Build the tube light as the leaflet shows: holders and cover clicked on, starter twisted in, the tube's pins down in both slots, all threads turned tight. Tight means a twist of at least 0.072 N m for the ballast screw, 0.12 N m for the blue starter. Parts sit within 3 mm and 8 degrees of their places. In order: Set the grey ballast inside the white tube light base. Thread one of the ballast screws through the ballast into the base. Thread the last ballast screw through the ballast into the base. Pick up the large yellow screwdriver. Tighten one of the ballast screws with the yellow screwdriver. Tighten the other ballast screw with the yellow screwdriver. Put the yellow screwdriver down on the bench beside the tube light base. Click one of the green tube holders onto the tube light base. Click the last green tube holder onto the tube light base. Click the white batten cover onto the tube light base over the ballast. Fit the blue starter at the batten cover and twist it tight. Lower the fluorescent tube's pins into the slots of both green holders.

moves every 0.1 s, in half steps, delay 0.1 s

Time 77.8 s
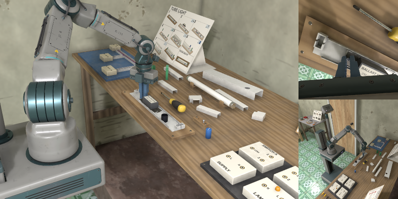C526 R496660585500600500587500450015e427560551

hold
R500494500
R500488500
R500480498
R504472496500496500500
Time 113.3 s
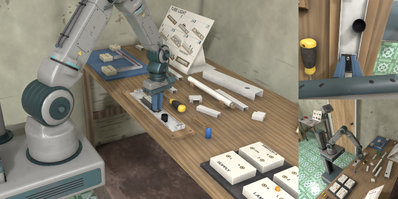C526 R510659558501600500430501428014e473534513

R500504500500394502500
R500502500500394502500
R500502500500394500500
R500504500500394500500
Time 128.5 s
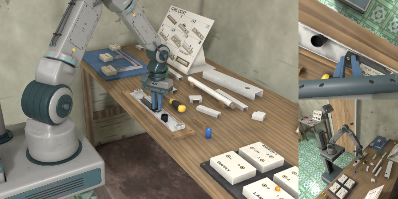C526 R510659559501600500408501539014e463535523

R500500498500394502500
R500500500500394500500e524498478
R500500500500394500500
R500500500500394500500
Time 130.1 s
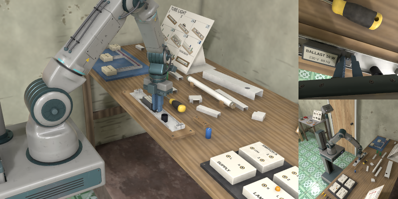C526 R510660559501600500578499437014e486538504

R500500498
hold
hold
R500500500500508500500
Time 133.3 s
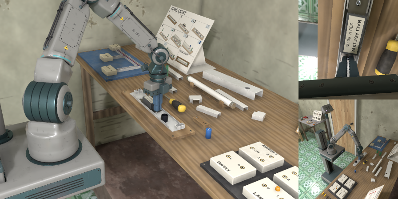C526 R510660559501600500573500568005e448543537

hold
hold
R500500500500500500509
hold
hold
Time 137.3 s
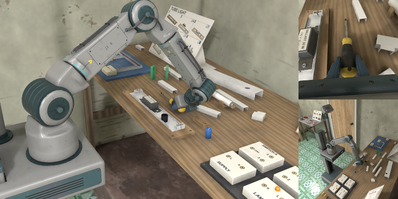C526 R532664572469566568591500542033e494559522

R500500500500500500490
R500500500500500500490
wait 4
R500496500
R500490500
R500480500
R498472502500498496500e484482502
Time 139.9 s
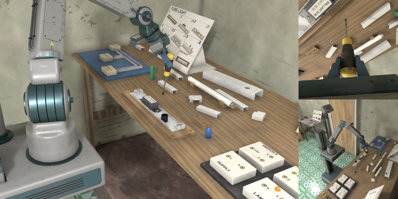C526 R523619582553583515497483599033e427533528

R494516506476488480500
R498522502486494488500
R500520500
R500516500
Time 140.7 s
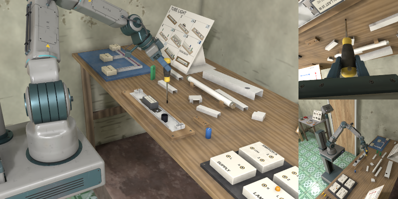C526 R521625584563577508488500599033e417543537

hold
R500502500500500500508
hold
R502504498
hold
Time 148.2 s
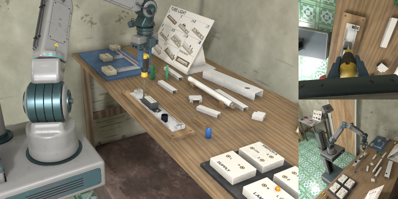C526 R496623585499600501571501570032e432536532

R500504500500540500500
R500504500500540498500
R500504500500540498500
R500504500500540498500
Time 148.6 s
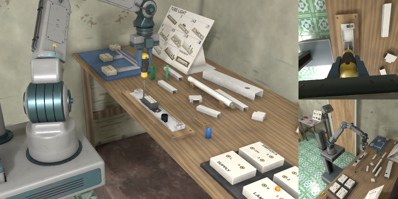C526 R496623585499600501589500546032e430538534

R500504500500540500500
R500504500500540498500
R500504500500542498500
R500504500500540498500
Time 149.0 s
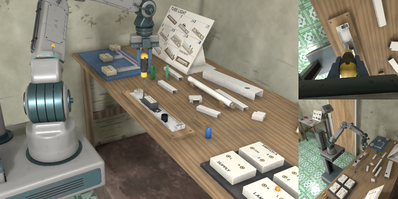C526 R496623585500600501598500519032e427540536

R500500500500488500500
hold
hold
hold
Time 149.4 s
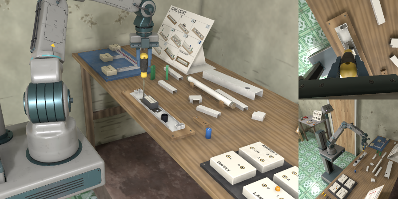C526 R496623585500600501599500516032e427540536

hold
R500494500
R500488500
R500476500
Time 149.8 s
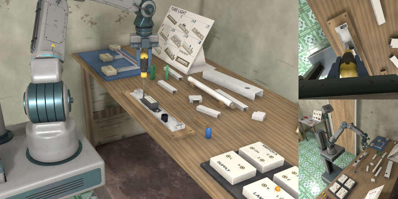C526 R496623585500600501599500516032e427540536

R502466500500496500500
R506460500500480500500
R512456500500462500500
R520456500500438500500
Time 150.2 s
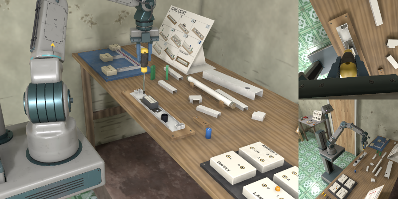C526 R496616585500600501597500522032e428537533

R528452502500418500500e534486484
R532452504500406500500e538488484
R532452504502400500500e540488482
R532454502502400500500
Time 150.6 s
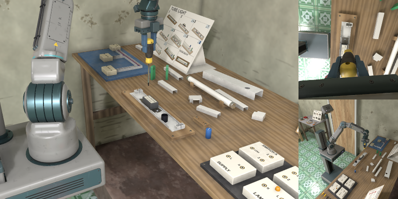C526 R502606585500600500570500571032e435534530

R530456500500400500500
R526466496500400500500
R522478490500402500500
R518488484502402498500
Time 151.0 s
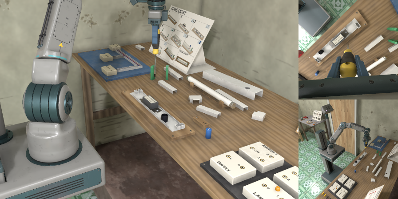C526 R508598585500600500503500600032e444532526

R514496480502400498500
R512500478500398500500e514488480
R514502478498398500500
R514502480500398498500
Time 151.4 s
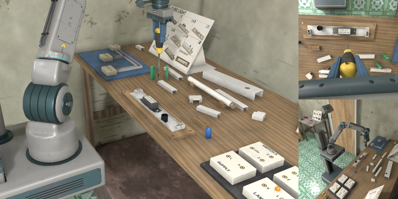C526 R511596581500600501435499576032e448529521

R512500478500398498500
R512500476500400500500
R512500478500402500500
R514504478500400500500
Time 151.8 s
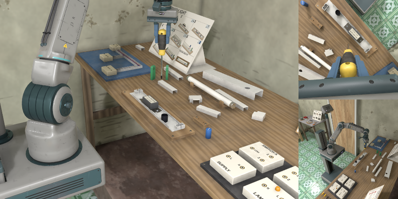C526 R514597577501600501401500511032e452527516

R512506476500398500500e510492480
R508516472500398498500e506490478
R502526466500400498500e504488472
R498538458500400500500e504488468
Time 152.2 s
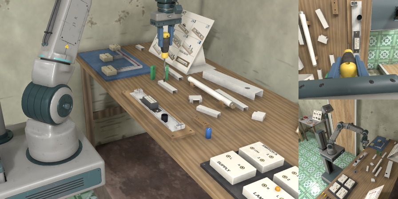C526 R517599572501600501420501440032e455525511

R497544454500398500500
R495548454500400498500
R495546456500404498500
R494544458500408500500
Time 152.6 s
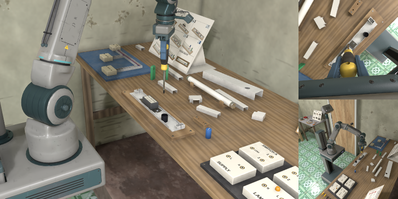C526 R516608563501600501482501402032e456522504

R496542462498416500500
R498530472500438500500
R498518482500462500500
R498508490500482500500
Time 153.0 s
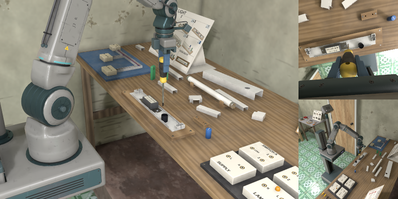C526 R515617555501600501540500408032e458521499

R500502496500494500500
hold
hold
R492502508
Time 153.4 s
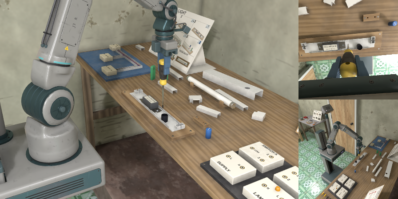C526 R515618554501600501548500412032e458521498

R484506514
R476512520
R476514522
R484516516
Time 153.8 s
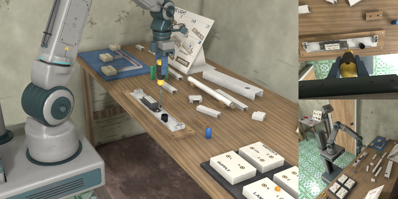C526 R512619556501600501547500412032e457521499

R492516508
R498512500
R500508500
R500504500
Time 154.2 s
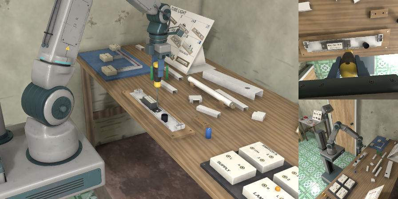C526 R510622558501600501547500412032e457522501

hold
hold
R500504500500516500500
R500508500500532500500e492502512
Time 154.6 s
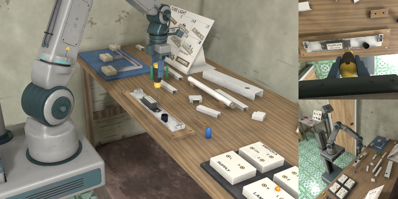C526 R510623558501600501546500411032e458522501

R500508500500538500500
R500506500498540500500
R500506500498540500500
R500506500500540500500
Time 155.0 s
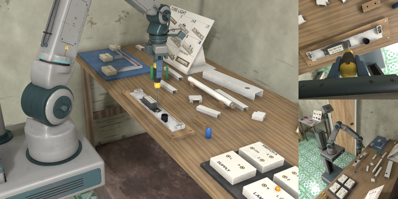C526 R510623558501600500519500402032e456522503

R500506500500540500500
R500506500498540500500
R500506500498540500500
R500506500500540500500
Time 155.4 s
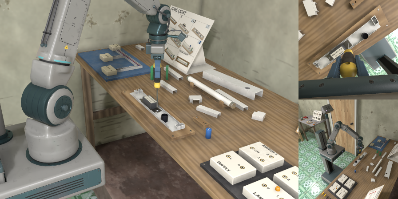C526 R510623559501600500490500400032e455522504

R500506500500540500500
R500506500498540500500
R500506500498540500500
R500506500500540500500
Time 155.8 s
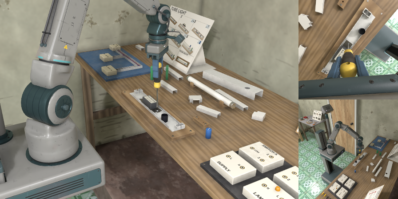C526 R510623559501600500462500408032e454522505

R502506500500540500500
R502506500498540500500
R500506500498540500500
R500506500498540498500e490504514
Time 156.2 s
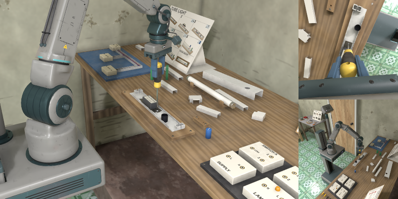C526 R510623559501600499436500423032e454523506

R500506500500540500500
R502506500498540500500
R502506500498540500500
R502506498500540500500
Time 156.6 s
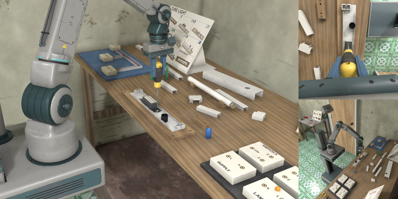C526 R510623559501600499417500445032e452523508

R500506498500540500500
R500506500498540500500
R500506500498540500500
R500506500498540500500
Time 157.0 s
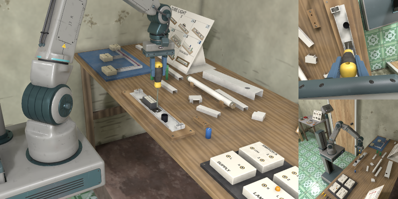C526 R510623559500600499404500472032e451523509

R500506498500540500500
R500506500498540500500
R500506500498540500500e490506516
R502506498498540500500
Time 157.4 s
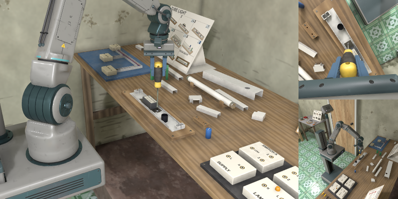C526 R510623559500600499400500501032e450524511

R500506498500540500500
R500506498500540500500
R500506500498540500500
R500506500498540500500
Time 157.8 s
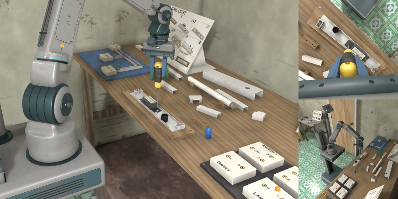C526 R510623559500600499405500530032e449524512

R500506498498540500500
R500506498500540500500
R500506498500540500500
R500506500498540500500
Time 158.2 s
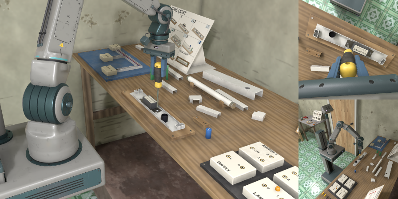C526 R510623559499600499417500556032e447525514

R500506500498540500500
R500506498498540500500e490506516
R500506498500540500500
R500506498500540500500
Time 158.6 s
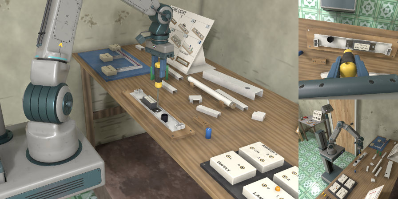C526 R510623559499600499437500578032e446526516

R500506500498540500500
R500506500498542500500
R500506498498540500500
R500506498500540500500
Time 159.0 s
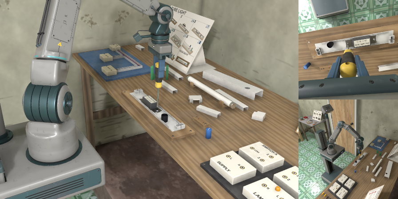C526 R510623559499600499463500593032e444526518

R500506498500540500500
R500506500500540500500
R500500500500486500500
hold
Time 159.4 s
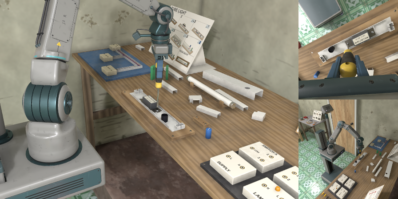C526 R510623559499600500487500599032e443527519

hold
R500500500
hold
R500496500
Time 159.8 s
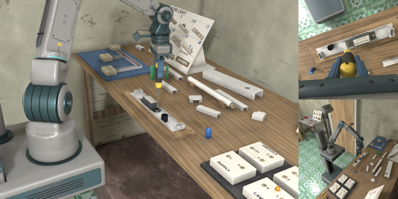C526 R510623559499600500474500597032e444526518

R500492500
R500482500
R502472500
R504460504504506502500
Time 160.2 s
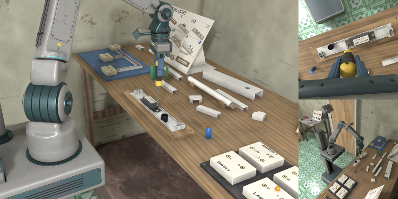C526 R510621559499600500474500597032e444526517

R506448510510518504500
R512440518516532510500
R520436528522546516500
R526448534526556522500e522504498
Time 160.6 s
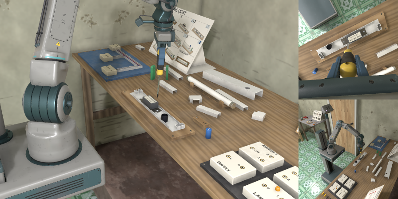C526 R512609562494599509492490599032e444524513

R526468534528560526500e526508506
R526492534528560530500e534514512
R528514536526560536500
R528532536524558540500
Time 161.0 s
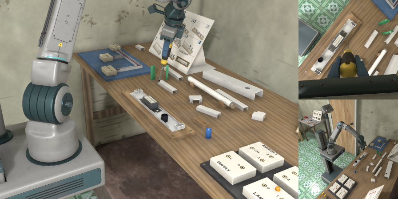C526 R518604569483593533538475589032e450525514

R526546534522554540500
R524564532519550542500
R524586530517548544500
R524598526513540542500e564558539
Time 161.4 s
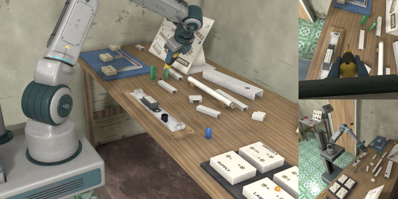C526 R523615577474579555576482562032e461532519

R520596522512532536500e560560537
R512582514508524528500e550552527
R506562508506514518500e534540516
R502542504502506508500
